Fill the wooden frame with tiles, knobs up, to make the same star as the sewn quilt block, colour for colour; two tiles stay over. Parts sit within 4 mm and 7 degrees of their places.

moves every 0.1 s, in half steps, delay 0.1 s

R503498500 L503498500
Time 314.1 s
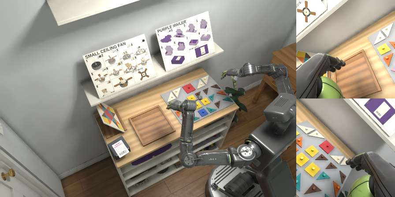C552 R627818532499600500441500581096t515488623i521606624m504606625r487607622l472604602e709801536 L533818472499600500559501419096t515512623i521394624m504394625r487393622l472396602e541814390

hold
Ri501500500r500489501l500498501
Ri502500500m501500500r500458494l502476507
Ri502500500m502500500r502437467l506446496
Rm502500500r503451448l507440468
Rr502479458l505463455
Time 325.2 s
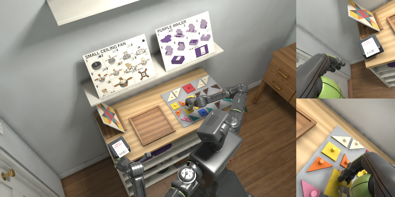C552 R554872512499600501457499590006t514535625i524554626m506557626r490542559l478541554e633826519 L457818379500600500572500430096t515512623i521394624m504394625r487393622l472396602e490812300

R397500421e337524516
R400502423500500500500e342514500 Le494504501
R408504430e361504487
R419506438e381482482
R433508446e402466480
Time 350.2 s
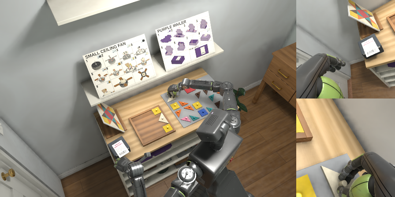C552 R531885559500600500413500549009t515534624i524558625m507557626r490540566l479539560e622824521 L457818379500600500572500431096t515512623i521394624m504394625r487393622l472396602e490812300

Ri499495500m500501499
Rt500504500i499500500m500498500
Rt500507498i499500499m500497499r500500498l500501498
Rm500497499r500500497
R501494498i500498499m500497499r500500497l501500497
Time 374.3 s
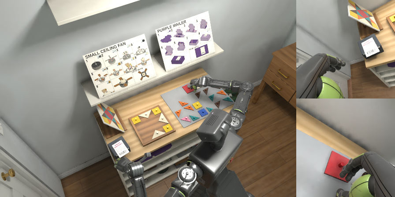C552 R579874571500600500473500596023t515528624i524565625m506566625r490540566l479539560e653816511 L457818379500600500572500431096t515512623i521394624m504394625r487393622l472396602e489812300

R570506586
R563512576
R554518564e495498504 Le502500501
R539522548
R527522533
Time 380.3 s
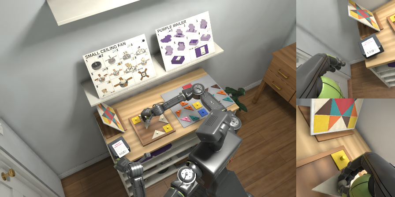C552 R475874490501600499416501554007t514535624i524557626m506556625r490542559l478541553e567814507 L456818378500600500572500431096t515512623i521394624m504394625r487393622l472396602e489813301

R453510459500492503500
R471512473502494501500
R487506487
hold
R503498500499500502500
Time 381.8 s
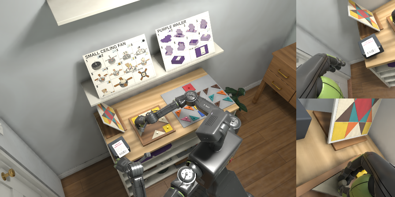C552 R467884484499600500415499553006t514535624i524557626m506556625r490542558l478541553e559820500 L456818379500600500572500431096t515512623i521394624m504394625r487393622l472396602e489813301

R500502500
R501504498
R503502500
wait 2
Rt501503499i500498499m500499499
R503500500t500501500i500501500m500500501
Rt500498500i500502500m500502500
R503498500t500496500i500504500m500504500
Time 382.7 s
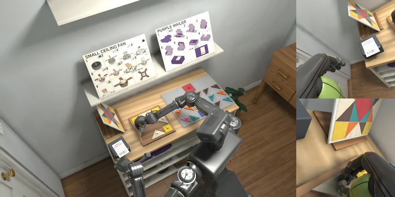C552 R466884484499600500415499553008t514534624i524558625m506556626r490542558l479541553e558820500 L456818379500600500572500431096t515512623i521394624m504394625r487393622l472396602e489813301

R503494500t500492500i500508500m500510500r500500502l500500502
R503486500t501491500m500509500l500499502
R504470501t501496500m500505500r500497504l501497503
R512458504t501500500r500498504l501498503
R533458516t500502500r500499504l500499503
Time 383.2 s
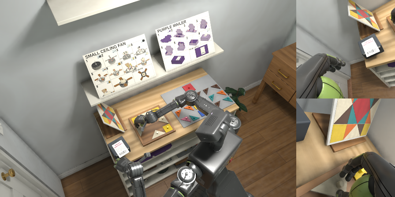C552 R467879484499600500415499553025t515527624i524566625m506566625r490540562l479539556e559818501 L456818379500600500572500431096t515512623i521394624m504394625r487393622l472396602e489813301

R561466529r500501503l500500502e551472542
R584478539r500500502l500500502e571474552
R599486545r500500502e583482553
R606494549498502499500l500500501e594492552
R612496551e603496546
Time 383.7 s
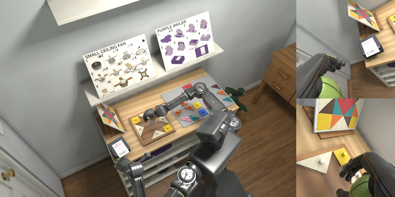C552 R486874493498600501415498553023t515528624i524566625m506566625r490540566l479539559e574813512 L457818379500600500572500430096t515512623i521394624m504394625r487393622l472396602e489813301

R614498552e609496538
R615500550500500497500e615496530
R612496551e620498521
R614498552e621496510
R614498552498502499500
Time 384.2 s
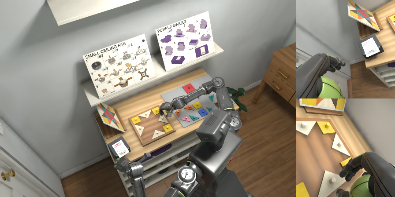C552 R516874507499600500416499554023t515528624i524566625m506566625r490541566l478539559e605812521 L457818379500600500572500431096t515512623i521394624m504394625r487393622l472396602e489813301

R612498551
R612498551
R614500552
R611500552498502499500
R611500552
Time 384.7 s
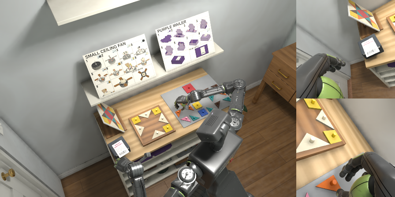C552 R547874521499600500416499555023t515528624i524566625m506566625r490541566l478539559e640814517 L457818379500600500572500431096t515512623i521394624m504394625r487393622l472396602e489813301

R608502550
R600506547501502498500
R588514542
R573518536
R557524528
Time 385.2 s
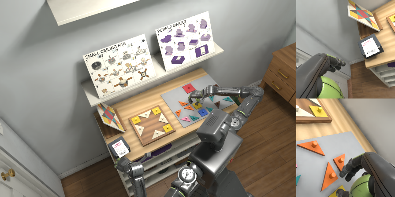C552 R574876534500600500417500556023t515528624i524566625m506566625r490541566l478539559e666818502 L457818378500600500572500431096t515512623i521394624m504394625r487393622l472396602e489813301

R538526519
R520518510
hold
hold
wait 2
R500512500t500504500i500494500m500495500
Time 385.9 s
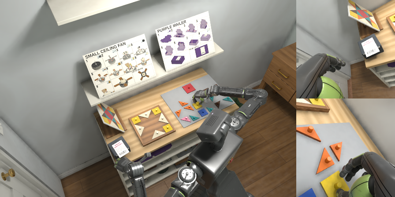C552 R581880537500600500417500556023t515528624i524566625m506566625r490541566l478539559e671819497 L457818378500600500572500431096t515512623i521394624m504394625r487393622l472396602e489813301

R500524500
R500526500t500504500i499494500m500495500
R500520500t500504500i499494500m500495500
R500512500i500494500m500495500
Rt500504501i500494500m500495500
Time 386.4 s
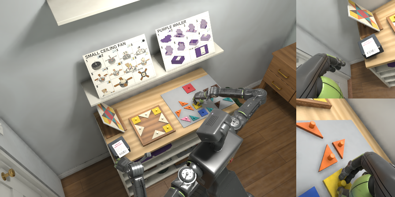C552 R581886537500600500417500556010t515533624i523558626m506558626r490541566l478539559e670819498 L457818379500600500572500431096t515512623i521394624m504394625r487393622l472396602e489813301

Rt500499500i500499500m500494500
Rt500503499i499497499m500498499
Rt501508497i499496498m500497498r500500498l501501498
Rt501508498m500499499r500500497
Rt500506498i500498499m500499499r500500497l501500497
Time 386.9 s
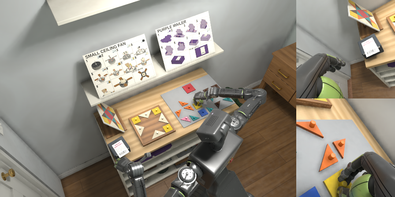C552 R581886537500600500417500556007t515533624i524555626m506556626r490541564l479539558e670819498 L457818378500600500572500431096t515512623i521394624m504394625r487393622l472396602e489813301

Rt500505499r500500497l500500498
R500496500m500498499r500500497l500501498
R498476499i499497499r500501498
R492454497r500501498l500501499
R477448485t501506498
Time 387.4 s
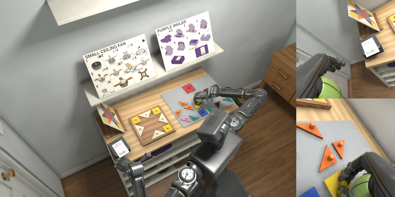C552 R581883537500600500417500556007t515534625i524555625m506556626r490541561l479540555e670819498 L457818379500600500572500431096t515512623i521394624m504394625r487393622l472396602e489813301

R455454470
R431468455
R417480444l500500499e442488549
R406490435e422480559 Le507494498
R399494431r500500499e404478563
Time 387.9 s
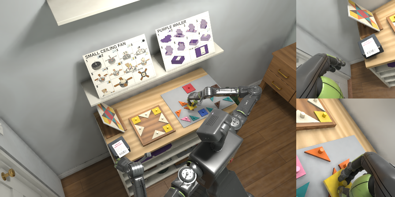C552 R562874524500600500417500556007t515534624i524555626m506556626r490541560l478541554e658816508 L457818379500600500572500430096t515512623i521394624m504394625r487393622l472396602e489812300

R398496429m500497498e388480561
R398498429e379484553
R399498428e367488542
R397500427t500507498e360492531
R398498429r499501499e357492516
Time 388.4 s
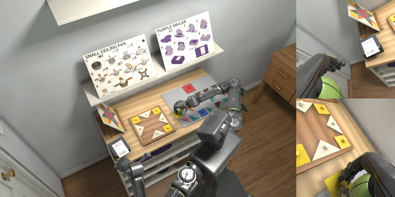C552 R534873504500600500417500556007t515534624i524555626m507556625r490541559l478541553e624812521 L457818379500600500572500431096t515512623i521394624m504394625r487393622l472396602e489813301

R398498429500502500500e356494503
R397498427e359498490
R399498428e364500477 Le502496501
R399500428e371500464
R401498429500500503500 Le501498498
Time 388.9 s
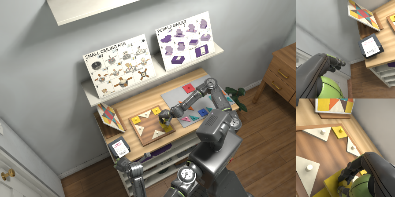C552 R506873485501600500418501557007t515534624i524555626m507556625r490542558l478541553e586811517 L456818378500600500572500431096t515512623i521394624m504394625r487393622l472396602e489813301

R407502431
R409500435
R423508443
R434508452
R453512466
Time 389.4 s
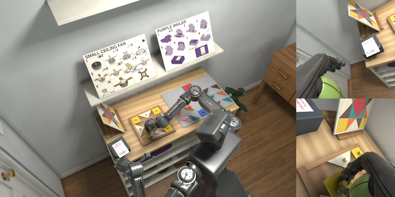C552 R484875469500600500418501557007t515534624i524555626m507556625r490542558l478541553e565813505 L456819378500600500572500431096t515512623i521394624m504394625r487393622l472396602e489813301

R468512476
R486508489
R497500498
hold
hold
hold
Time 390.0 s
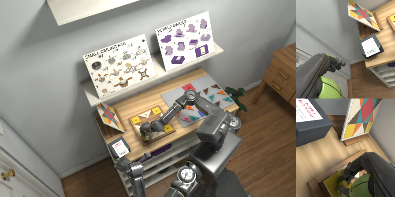C552 R477877465500600500418500557007t515534624i524555626m507556625r490542558l478541553e558816499 L457818379500600500572500430096t515512623i521394624m504394625r487393622l472396602e489813301

hold
R504498501
R506496502
hold
Rt502507498m499497499l501500499
hold
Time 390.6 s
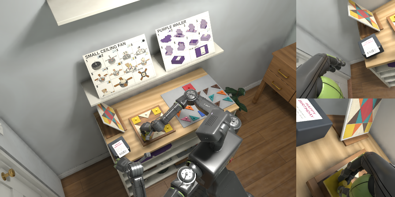C552 R478877465500600500418500557007t515534624i524555626m507556625r490542558l478541553e558816499 L456818379500600500572500431096t515512623i521394624m504394625r487393622l472396602e489813301

hold
R504508498497500500500e498502499
R504516498496500502500e502506501
R503516500496498502500
R502512501
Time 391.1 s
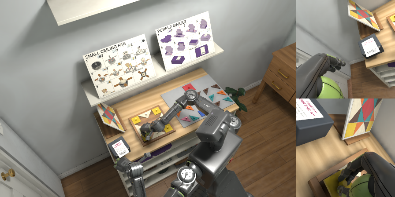C552 R478880465499600498417501556007t516534624i524555626m506556625r490542558l479541553e558817500 L456818378500600500572500431096t515512623i521394624m504394625r487393622l472396602e489813301

R502508501
R503504500t500506498
hold
hold
R503498500
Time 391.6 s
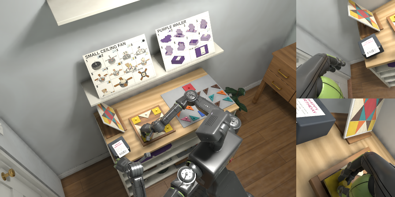C552 R478882465499600497417501556007t515534624i524555626m506556625r490542558l479541553e558818500 L456818379500600500572500431096t515512623i521394624m504394625r487393622l472396602e489813301

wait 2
R503498500499496502500
R503500500499492504500
R502504501500492503500
R503508500
R502508497
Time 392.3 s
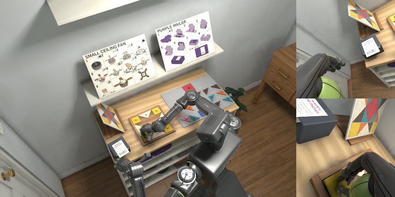C552 R478882465498600497415500552007t515534624i524555626m506556625r490542558l479541553e559819501 L457818379500600500572500431096t515512623i521394624m504394625r487393622l472396602e489813301

R501506496
R502502497
R502500497
R503502500
R503504500
